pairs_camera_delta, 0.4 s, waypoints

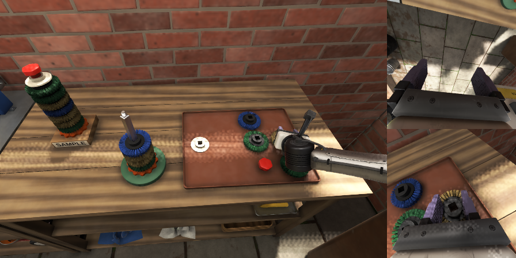R 336 17 688, 25 -31 92, 96 22 -18, 41. L -409 100 225, 0 64 77, 100 -5 4, 94. Camera 583, 0 -64 -77

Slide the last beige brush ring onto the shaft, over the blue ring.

R: position x=+1 y=-3 z=-3 rotation rx=+0.0 ry=+0.0 rz=+0.0 grip=-41 | L: position x=+0 y=+0 z=+0
